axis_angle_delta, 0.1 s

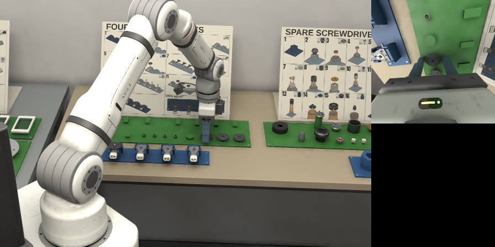R 646 137 20, 0 0 -100, 76 65 1, 50. Base. Camera -545 -913 1024, 62 59 -52, 70 -71 2

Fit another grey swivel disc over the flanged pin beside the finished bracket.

position: 0.0 0.0 0.0; gripper: 3.3
base: 0.0 0.0 0.0
